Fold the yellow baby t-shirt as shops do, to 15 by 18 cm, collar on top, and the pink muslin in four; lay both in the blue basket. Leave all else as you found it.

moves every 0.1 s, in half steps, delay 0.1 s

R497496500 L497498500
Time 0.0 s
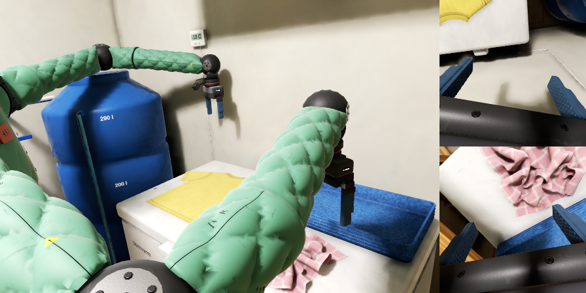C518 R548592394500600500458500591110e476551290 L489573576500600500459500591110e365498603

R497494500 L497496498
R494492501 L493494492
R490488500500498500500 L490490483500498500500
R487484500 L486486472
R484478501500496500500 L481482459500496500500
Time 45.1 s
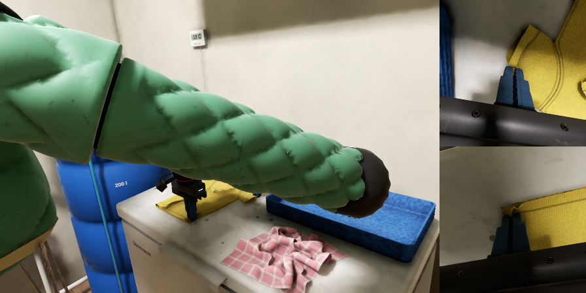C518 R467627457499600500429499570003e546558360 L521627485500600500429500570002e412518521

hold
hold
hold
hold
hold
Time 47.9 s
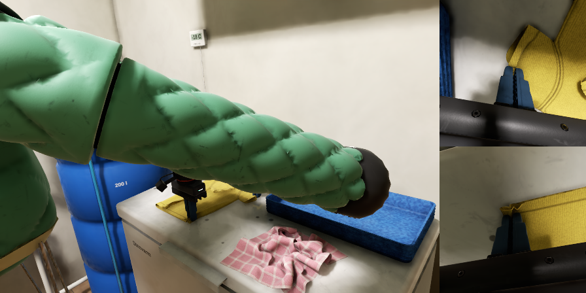C518 R467627457499600500429499570003e546558360 L521627486500600500429500570002e412518521

R497498500 L493488502
R496496499 L492480504
R494492501 L492474504
R494488501 L488472506
R494488501500500497500 L486470509
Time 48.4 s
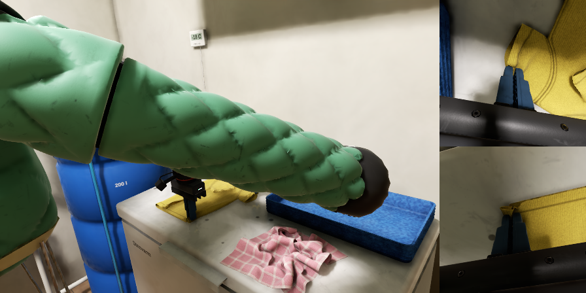C518 R466626458499600500429499570003e546558361 L520623487500600500429500570002e410515523

R493488502496500495500 L483466513497500498500
R494486505495500494500 L484464515493500492500
R494486505492500491500 L479466519490500490500
R492488504490500490500 L476468519490500490500
R491488506490500490500 L473472523490500490500
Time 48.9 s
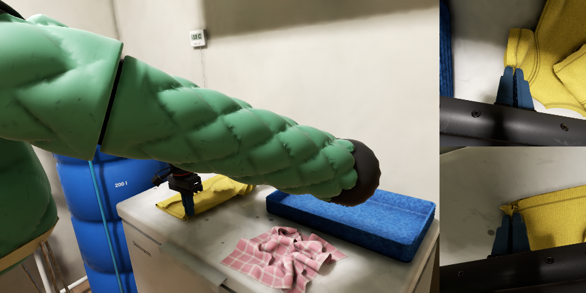C518 R465623459505600495429507570003e545556366 L515615491506600495429508570002e401512528

R491488506490500490500 L475474524488500489500
R492490504490500490500 L473478523488500489500
R492492504490500490500 L473482523490500490500
R494492505490500490500 L474484525490500490500
R491492506491500488500 L472488524488500489500
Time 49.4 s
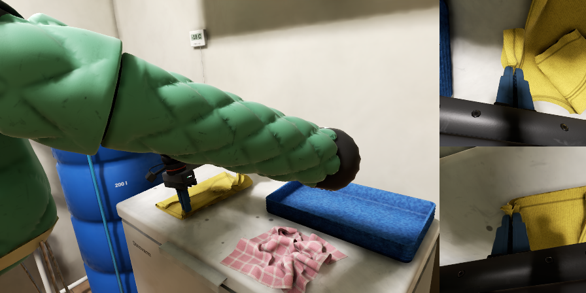C518 R463621461514598486430519569003e541553376 L508609498516598485430521569002e385512534

R491494506491500488500e483486543 L471492526488500489500e453518510
R492496504490500490500e485480544 L472496524488500489500
R494496505490500490500e487474545 L473502523490500490500
R495498504490500490500e486472547 L473506523490500490500
R492498504490500490500e486468547 L476506522488500489500
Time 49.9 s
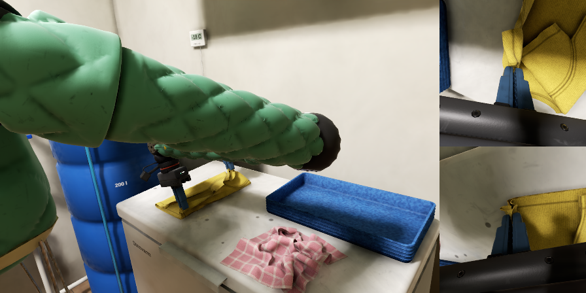C518 R461621463523595477433533566003e537549387 L500609506525593475433535566002e369515538

R493500502490500490500e481472546 L475512521488500489500
R495500504490500490500e481476543 L477514521490500490500
R493500502490500490500e481474543 L479518519490500490500
R493502502492500491500e478476543 L481520516491500488500
R495502504492500491500e477478541 L481522516490498490500
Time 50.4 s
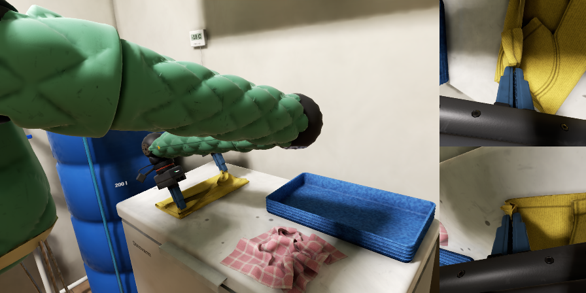C518 R459621464532590469436545563003e533541399 L494614512534587466438548562002e356522538

R496504502492500491500e477480538 L485520514490498490500
R497502500492500491500e479478535 L487520508492500491500
R498502499495500494500e480482530 L491516506493500492500
R498502499496500495500e488478523 L493514502496500495500
Re489478522 L494510501
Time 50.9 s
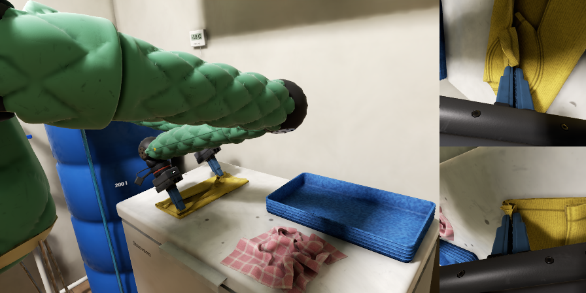C518 R458623465538585463440553560003e528534408 L490620516542581459442558557002e349529537

R500500497e493480517 L497506500
Re494478515 L498504499
R500498497e492482514
Re493492510 L500498497
hold
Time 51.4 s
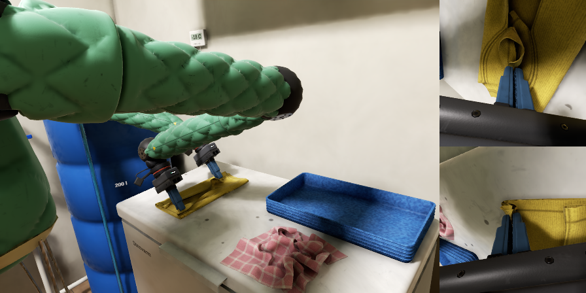C518 R458623465539584463440554559003e526527412 L489622516542581459442559557002e348531537

R500498497
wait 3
L501496496
R501498496
L501496496
hold
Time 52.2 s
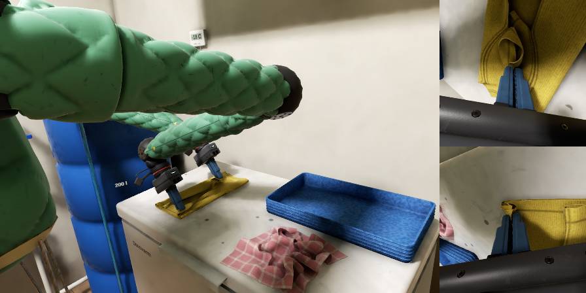C518 R458624465539584463440554559003e526527413 L489622516542581459442558557002e348531537

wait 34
R502494494500500500511 L504494495500500500511
R506492492500500500521 L506492492500500500522
R507490490 L507490490
R506490489500500500510 L507488490500500500512
R506492489 L507488490
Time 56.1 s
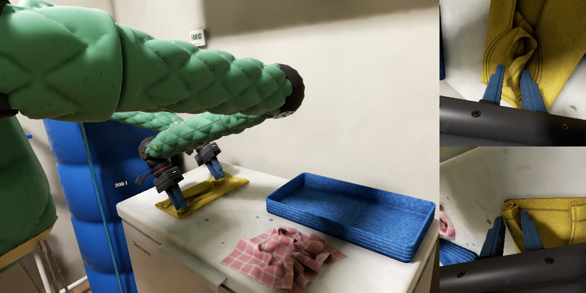C518 R459623464539584463440554559024e528526412 L491621515542581459442559557024e349531537

R507492490 L504490491
hold
hold
R497494500 L497492500
R493488502 L495486504
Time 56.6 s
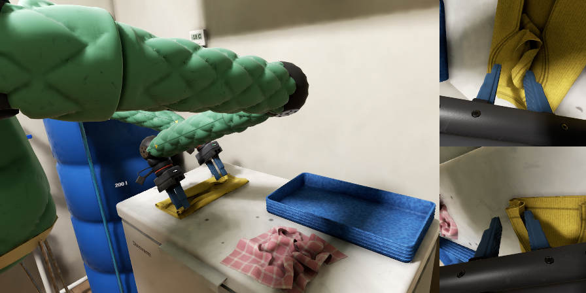C518 R460621463539584463440554559034e529525410 L492620514542581459442559557034e349530537

R488480509 L490476507
R483472513e484472525 L486468509502500501500
R484464511505500504500e488448526 L486464505506500505500
R488458506507500508500e506454505 L488464496510500510500
R499456492510502513500e527472477 L492466487514500515500
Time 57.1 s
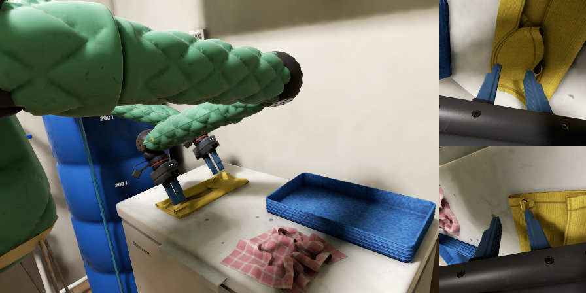C518 R457616466538585464439552560034e527518414 L489614516541582461441557558034e347526538

R506456482515502516500e542482457 L495470484517500517500
R511454478517500517500 L496468482519500519500
R508454479517500517500 L493468482519500519500
R507456480517500517500 L492468484519500519500
R506456482517500517500 L492468484519500519500e547462500
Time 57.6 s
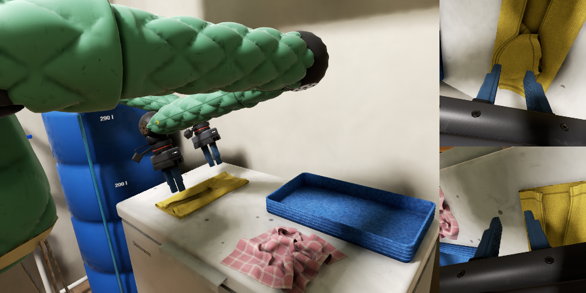C518 R458604463525594476433535566034e538510403 L487605513527593474434538565034e352514540

R506454482515500516500 L493470485519500519500e551464498
R507454480515500516500 L495468484519502519500e550466497
R507454480517500517500 L493468482519502519500e551468495
R507458480517500515500 L493470482517500517500
R507462483515500513500 L495472486514500515500
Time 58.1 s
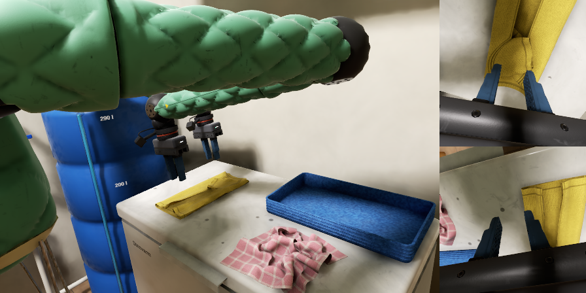C518 R460592458509599491429513570034e550507386 L485598509510599490430514570034e362503540

R505470486509500512500 L494478491510500513500
R502478491507500508500 L496484492508500509500
R499488494504500505500 L496490495504500505500
hold
R500496497 L500496497502500501500
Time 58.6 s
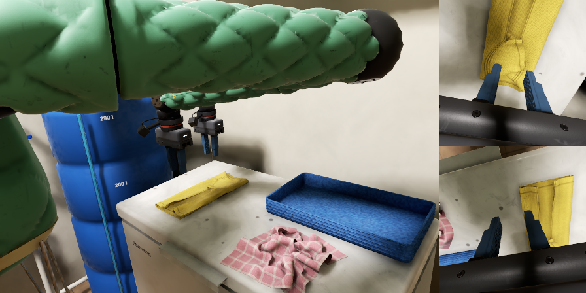C518 R462585455500600500429500570034e555506375 L484593507500600499429501570034e368497539

hold
hold
R502498497500502500500 L500496497500498500500
R504498498502504501500 L501498498
R510500500502508501500 L500500500497494500500
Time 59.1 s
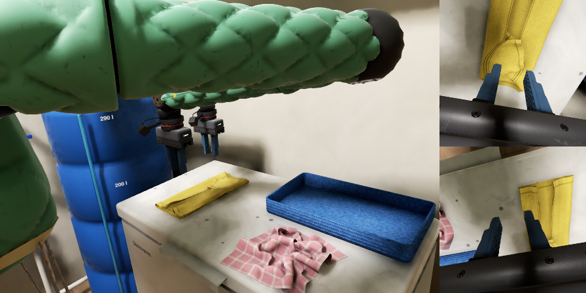C518 R462585455499600499429500571034e555506375 L484593507500600500428500570034e368497539

R514500501499510502500 L500500503496490499500
R519500504498514503500 L501502506496486499500
R522500507498518506500 L500504507494482501500
R530502507500522507500 L500506510494478501500
R536502509500526507500 L502506511493476500500
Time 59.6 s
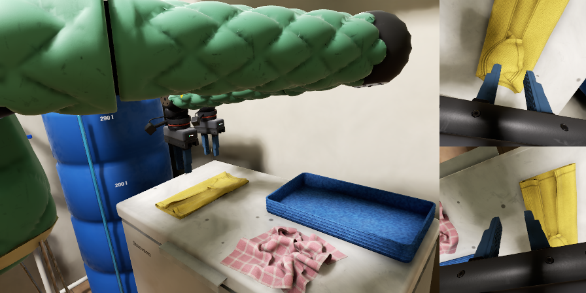C518 R466586457496600499438499578034e557508371 L484594509500600496421503562034e367499539

R540504510497530508500 L502506514490472500500
R540504513497532508500 L501506516490470500500
R544504515498534509500 L501508516490468500500e504520498
R547504514498534509500 L503510517490468500500e504520498
R546504512496534509500 L504508515490468500500e504522498
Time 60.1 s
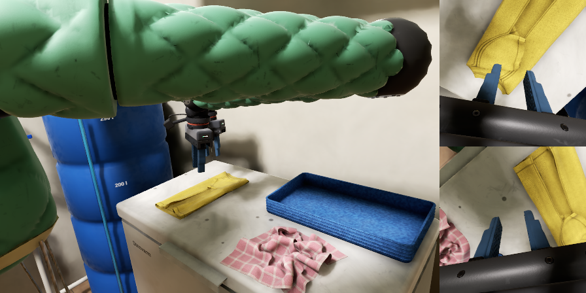C518 R477588461488599499463497593034e559511363 L485597514502599487408507538034e364502539

R546506512496534509500 L503508517490468500500e501524498
R545504516498534509500 L503506517490468500500e501522498
R544504515498532509500 L503508517490468500500e501524498
R545506516498534509500 L503508517490468500500e501522498
R541508523498534509500 L503508517490468500500e504522498
